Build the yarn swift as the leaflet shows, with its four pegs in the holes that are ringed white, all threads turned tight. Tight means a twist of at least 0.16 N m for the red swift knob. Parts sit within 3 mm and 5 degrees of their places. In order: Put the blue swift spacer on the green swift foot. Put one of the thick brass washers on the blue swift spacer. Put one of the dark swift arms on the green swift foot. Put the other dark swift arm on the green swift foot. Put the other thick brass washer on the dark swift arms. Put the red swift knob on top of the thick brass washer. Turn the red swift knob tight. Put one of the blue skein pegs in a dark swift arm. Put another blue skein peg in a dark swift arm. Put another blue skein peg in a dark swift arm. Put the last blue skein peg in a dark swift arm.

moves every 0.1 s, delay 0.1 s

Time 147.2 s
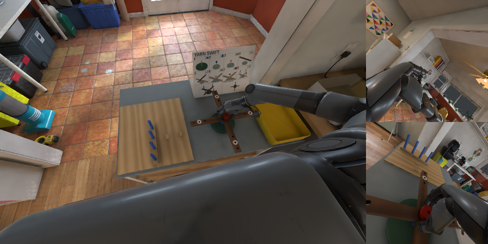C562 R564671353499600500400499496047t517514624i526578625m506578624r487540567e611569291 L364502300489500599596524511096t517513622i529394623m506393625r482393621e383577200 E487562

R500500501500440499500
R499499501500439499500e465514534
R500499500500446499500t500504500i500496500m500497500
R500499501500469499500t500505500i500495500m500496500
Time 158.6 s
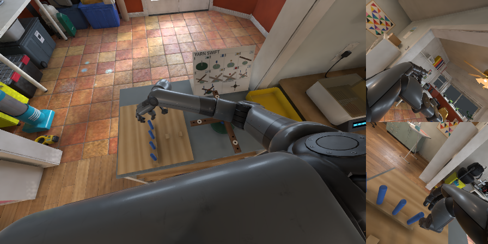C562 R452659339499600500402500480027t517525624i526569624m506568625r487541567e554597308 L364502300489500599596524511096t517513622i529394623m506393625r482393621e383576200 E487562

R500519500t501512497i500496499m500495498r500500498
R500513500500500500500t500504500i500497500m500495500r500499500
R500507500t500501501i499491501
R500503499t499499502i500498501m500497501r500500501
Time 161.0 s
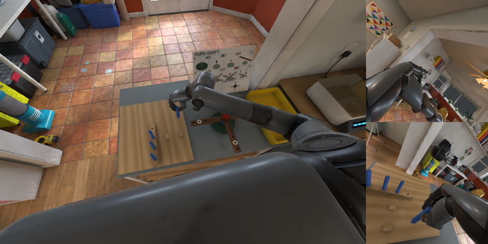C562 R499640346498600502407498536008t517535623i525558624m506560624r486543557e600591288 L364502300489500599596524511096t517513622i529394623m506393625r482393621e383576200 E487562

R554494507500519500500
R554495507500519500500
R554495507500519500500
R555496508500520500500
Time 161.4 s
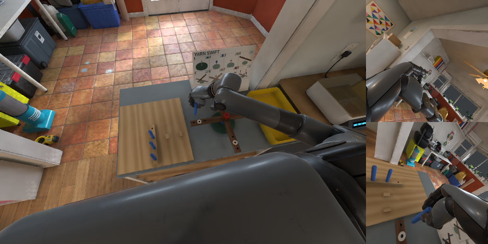C562 R522637349498600502421497561008t517535623i525558624m506560624r486543557e612584275 L364502300489499599596524511096t517513622i529394623m506393625r482393621e383576200 E487562

R555497508501520499500
R556497507501520499500
R555498507500520500500
R555499508500519500500
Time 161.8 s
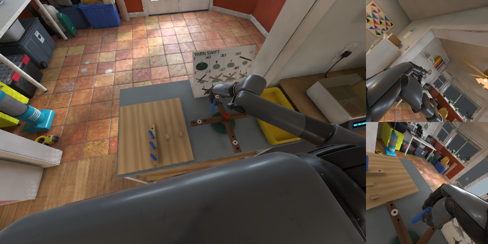C562 R546635352498600504442496582008t517535623i525558624m506560624r486543557e619577262 L364502300489499599596524511096t517513622i529394623m506393625r482393621e383576200 E487562

R556500508501519499500
R555501508501520499500
R555502508500520499500
R556504508500520499500
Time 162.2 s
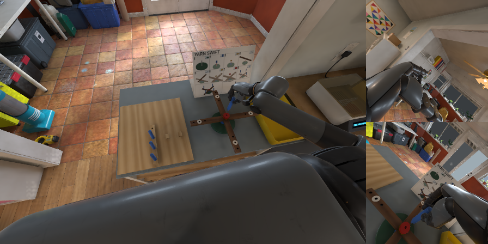C562 R566635356499600505464495593008t517535623i525558624m506560624r486543557e620576253 L364502300489500599596524511096t517513622i529394623m506393625r482393621e383576200 E487562

R555505507501520499500
R553507507501519500500
R550510507500517500500
R541513506500512499500
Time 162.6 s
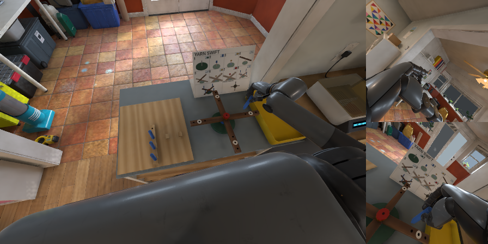C562 R590637359501600506493494600008t517535623i525558624m506560624r486543557e619578247 L364502300489500599596524511096t517513622i529394623m506393625r482393621e383576200 E487562

R530516504500507499500
R516514502500503499500
R505511501t503523491i499486495m500487495
R500506500t502517494i499489496m500490496r500500499
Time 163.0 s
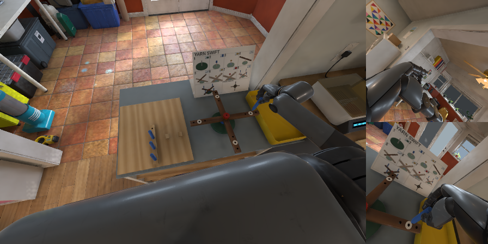C562 R604643361502600505505495600008t517535623i525558624m506560624r486543557e617582247 L364502300489500599596524511096t517513622i529394623m506393625r482393621e382576200 E487562

R499503500
Rt503518494
hold
hold
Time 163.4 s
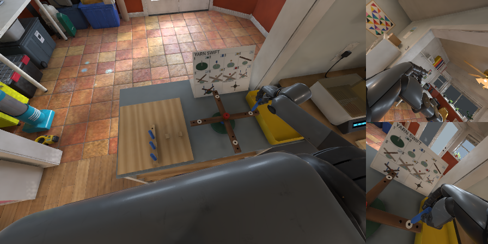C562 R603645361502600505505495600008t517534623i525558625m506560624r486543556e617582247 L364502300489500599596524511096t517513622i529394623m506393625r482393621e383576200 E487562

R503504500500500502500
R505509500500500503500
R504511500500500503500
R502511500
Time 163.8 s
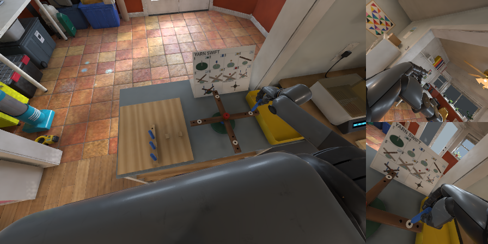C562 R604646361500600505505495600008t517534623i525558625m506559624r486543556e617582247 L364502300489500599596524511096t517513622i529394623m506393625r482393621e383576200 E487562

R501509500
R500507499
R500505499
R500504500
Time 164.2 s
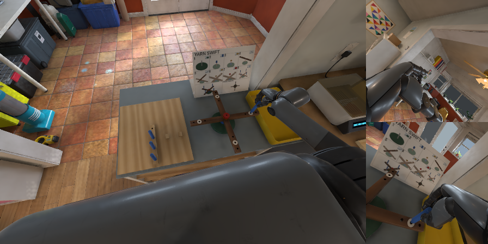C562 R605651361499600505505495600008t517534623i525558625m506559624r486543556e616584247 L364502300489500599596524511096t517513622i529394623m506393625r482393621e383576200 E487562

hold
R500501500
hold
hold
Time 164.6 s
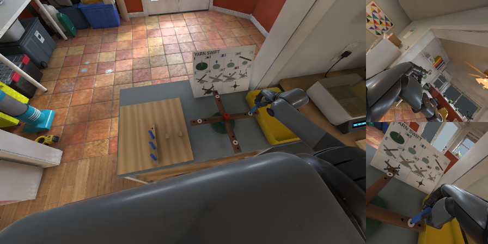C562 R605652361499600505506495600008t517534623i525558625m506559624r486543556e616585247 L364502300489500599596524511096t517513622i529394623m506393625r482393621e383576200 E487562

R500496500
R500493500
R500491500
R500492500499500500500
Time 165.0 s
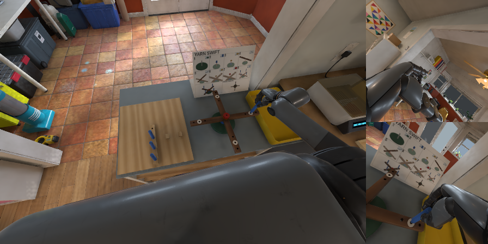C562 R605649361499600505506495600008t517534623i525558625m506559624r486543556e617583247 L364502300489500599596524511096t517513622i529394623m506393625r482393621e383576200 E487562

hold
R500500500
hold
R500501500
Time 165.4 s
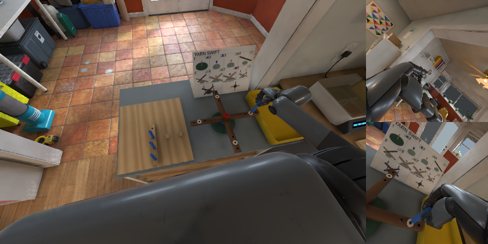C562 R605648361499600504506496600008t517534623i525558625m506559624r486543556e617583247 L364502300489500599596524511096t517513622i529394623m506393625r482393621e383576200 E487562

hold
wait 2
R500502500
R500504500499500500500
R499505500e501498503
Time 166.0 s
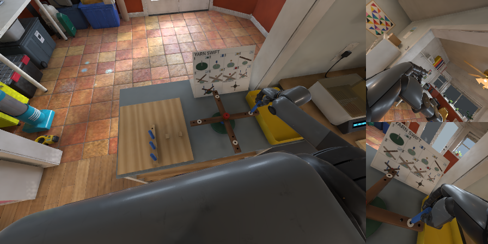C562 R605649361499600504505496600008t517534623i525558625m506559624r486543556e617583247 L364502300489500599596524511096t517513622i529394623m506393625r482393621e383576200 E487562

R500505500
R500505500
R500504500
R500502500
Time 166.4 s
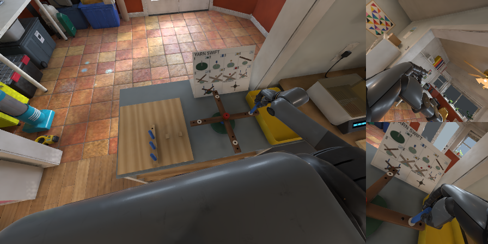C562 R605652361499600503505497600008t517534623i525558625m506559624r486543556e617583248 L364502300489500599596524511096t517513622i529394623m506393625r482393621e383576200 E487562

hold
hold
hold
R499502500
R499505500
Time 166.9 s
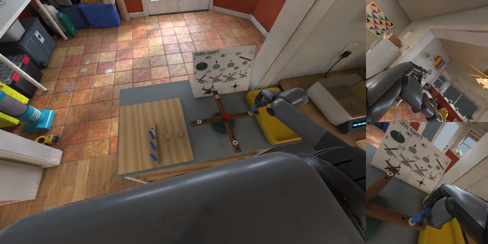C562 R605652361499600503505497600008t517534623i525558625m506559624r486543556e617583248 L364502300489500599596524511096t517513622i529394623m506393625r482393621e383576200 E487562

R500506500
R500505500
R500504499
Rt501514496i499492497m500493497
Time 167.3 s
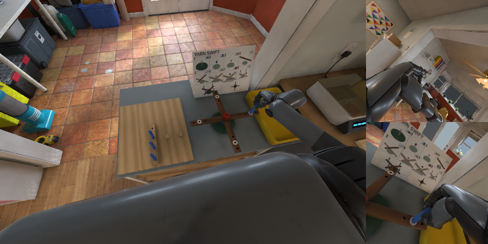C562 R605654361499600503505497600008t517534623i525558625m506559624r486543556e616585248 L364502300489500599596524511096t517513622i529394623m506393625r482393621e383576200 E487562

Rt500505499i500497499m500497499
R500500500t500499500i500501500m500501500
Ri500502500
Rt500499500i500502500m500502500
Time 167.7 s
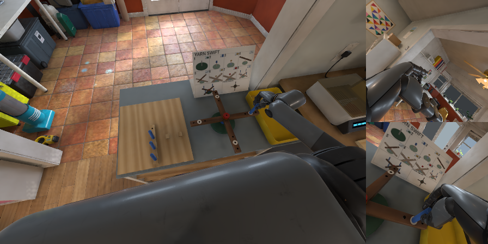C562 R605655361499600503505497600012t516532624i525560625m506561625r486543556e616585248 L364502300489500599596524511096t517513622i529394623m506393625r482393621e383576200 E487562

Rt500498500i500502500m500502500
Rt500495500i501507500m500506500r500499502
Rt500493500i501507500m500507500r500499505
Rt500496500m500505500r500500506
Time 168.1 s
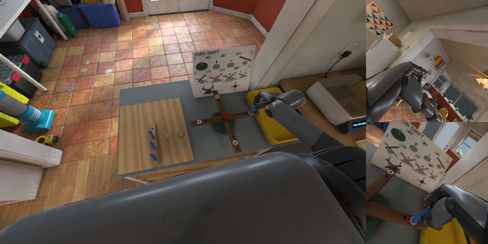C562 R605655361499600503505497600019t516529624i525564625m506565625r486542557e616585248 L364502300489500599596524511096t517513622i529394623m506393625r482393621e383576200 E487562

Rm500502500r500499505
Rr500499505
Rr500499504
Rr500499504
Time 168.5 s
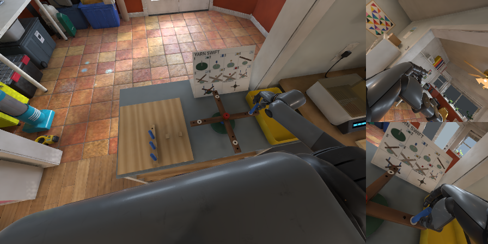C562 R605655361499600503505497600026t516526624i525568625m506568625r487541564e616585248 L364502300489500599596524511096t517513622i529394623m506393625r482393621e383576200 E487562

hold
hold
R500495500t500495500i500505500m500504500
R500489500
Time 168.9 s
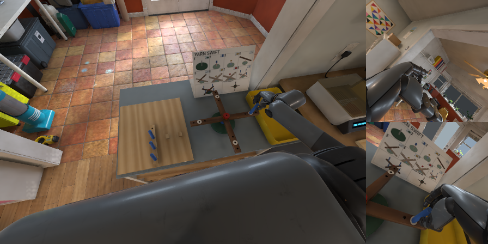C562 R605654361499600503505497600027t516525624i525569625m506569625r487540567e616585248 L364502300489500599596524511096t517513622i529394623m506393625r482393621e383576200 E487562

R500481500
R498475499i500501500
R491476498
R482482496
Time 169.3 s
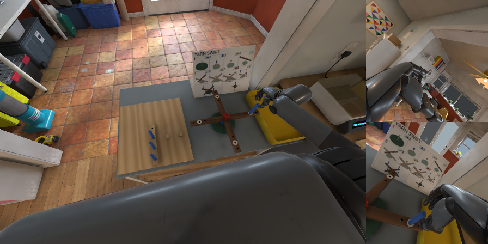C562 R604646360499600504506496600035t516521624i526573625m506572625r487540567e618581247 L364502300489500599596524511096t517513622i529394623m506393625r482393621e383576200 E487562

R470486493499498499500
R459488490499496499500
R451490488500496500500
R447493487500495500500
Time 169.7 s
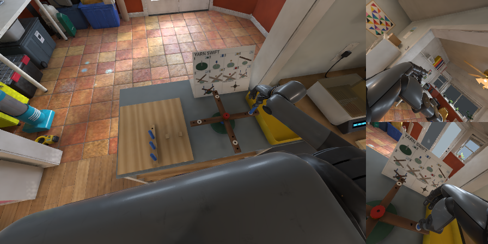C562 R587639356499600503501497600035t516521624i526572625m506572625r487540567e617583245 L364502300489500599596524511096t517513622i529394623m506393625r482393621e383576200 E487562

R446495487499494500500
R446496487499494500500e495509508
R445497487499494501500e494511510
R444498487500494501500e491515512
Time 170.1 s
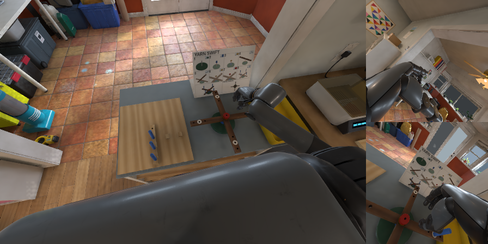C562 R566638351500600502494498600035t516521624i526572625m506572625r487540567e615586247 L364502300489500599596524511096t517513622i529394623m506393625r482393621e383577200 E487562

R445499487500495500500e488518514
R445500487499495500500
R445501487499494500500
R446501487500494500500
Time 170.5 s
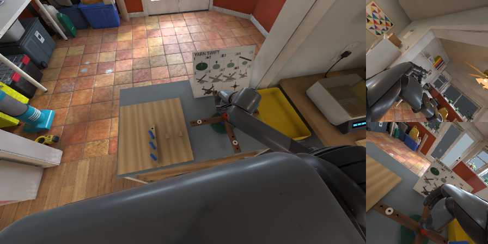C562 R543638345500600502486498599035t516521624i526572625m506572625r487540567e610594254 L364502300489500599596524511096t517513622i529394623m506393625r482393621e383577200 E487562

R445502487500494501500
R445503486499494501500
R445504486499494500500
R445504487499494500500
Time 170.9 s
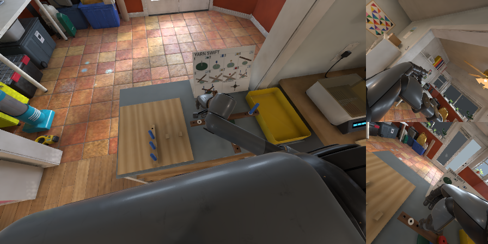C562 R519639339500600501478498597035t516521624i526572625m506572625r487540567e600603262 L364502300488500599596524511096t517513622i529394623m506393625r482393621e383577200 E487562

R445505487500494500500e468517521
R446505487500495501500e467515520
R446507487499495501500e464514517
R446508487499494500500
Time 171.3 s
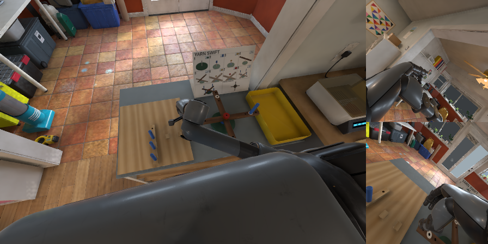C562 R493641333500600501469499595035t516521624i526572625m506572625r487540567e581612272 L364502300489500599596524511096t517513622i529394623m506393625r482393621e383576200 E487562

R446509487500494500500
R446511487500494500500
R448514487499494501500
R451516488499495501500e466502509
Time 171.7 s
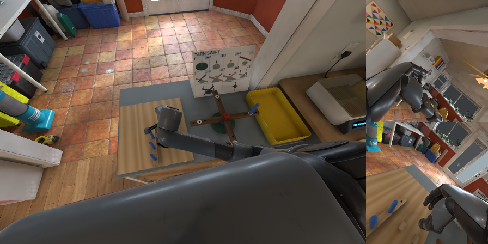C562 R470646327500600500461500592035t516521624i526572625m506572625r487540567e564616277 L364502300488500599596524511096t517513622i529394623m506393625r482393621e383576200 E487562

R459518490500496501500
R469520492500496500500
R483517495
R494512498500498501500
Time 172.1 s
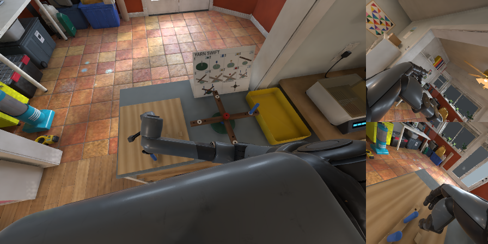C562 R456654323501600500456500590035t516521624i526572625m506572625r487540567e554616279 L364502300488500599596524511096t517513622i529394623m506393625r482393621e383577200 E487562

R499507500
hold
hold
hold
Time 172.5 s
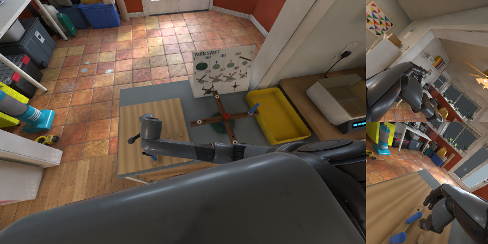C562 R455656323500600500455500589035t516521624i526572625m506572625r487540567e554616279 L364502300489500599596524511096t517513622i529394623m506393625r482393621e383577200 E487562

hold
R498505500t501505500i500495500m500495500
R497511500t501508499i500497500m500496499r500500499
R498517500t500503500i500498500m500498500r500499500
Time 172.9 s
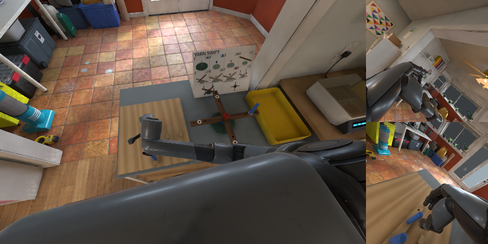C562 R455658324500600500455500589028t517524624i526569625m506569625r487540567e553616278 L364502300489500599596524511096t517513622i529394623m506393625r482393621e383577200 E487562

R499521500t500505500i500495500m500496500r500500501
R499519499m500496500r500500501
R500513499i500495500m500495500
R500506500t500504500i499495500m500495500
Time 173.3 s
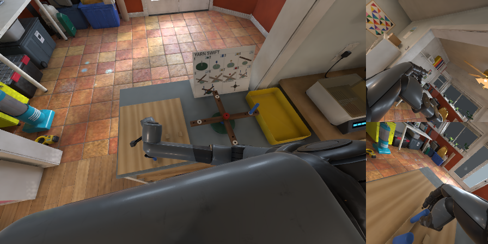C562 R454666323500600500455500589019t517529624i525565625m506565624r487540567e553617277 L364502300489500599596524511096t517513622i529394623m506393625r482393621e383577200 E487562

R501503500t500504500i500495500m500495500
R500501500t500504500m500496500
Rt500504499i500497499m500497499r500500499
Rt501510497i500495498m500496498r500500497
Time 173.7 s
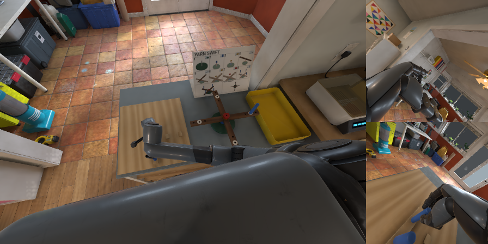C562 R454666323500600500455500589012t517532624i525561625m506560625r487540567e553617277 L364502300489500599596524511096t517513622i529394623m506393625r482393621e383577200 E487562

Rt501513495i500494497m500494497
Rt501511497i500495499m500495498r500500497
R500495500t501511497i499494499r500500497
R501489500t501513496i499493498m500493497r500500497
